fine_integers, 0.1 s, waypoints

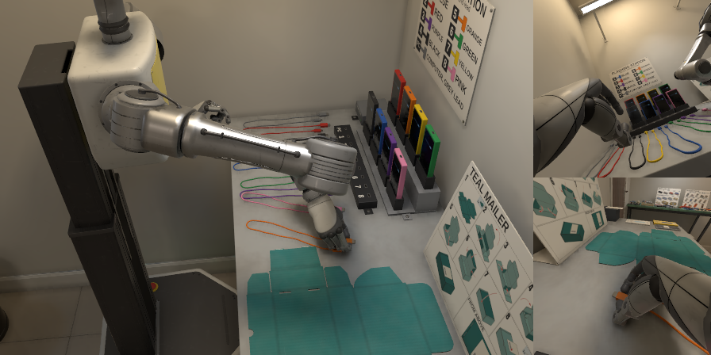R 551 -235 3, 50 -9 -86, -17 -99 0, 8, tips 17 34 121, 19 68 123, 7 47 80, -11 43 71. L 283 237 93, 84 -31 -45, -48 -2 -88, 8, tips 17 -33 122, 18 -69 123, 7 -47 80, -11 -44 71. Base. Camera 237 -1119 1025, 9 75 -65, 99 -15 -4
55131,-23537,312,29769,-2512,8037,765,1697,3373,12146,1866,6830,12315,669,4686,7977,-1064,4337,7089,28327,23662,9291,-14838,17660,-12386,839,1682,-3313,12207,1806,-6863,12328,676,-4681,8008,-1064,-4352,7139,0,0,0

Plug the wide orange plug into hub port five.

54994,-23578,-289,29789,-2514,8018,900,1610,3387,12128,1752,6874,12354,663,4694,7977,-1068,4338,7172,28343,23633,9271,-14835,17663,-12380,825,1743,-3282,12221,1754,-6867,12317,683,-4690,8079,-1064,-4349,6976,-2,1,0
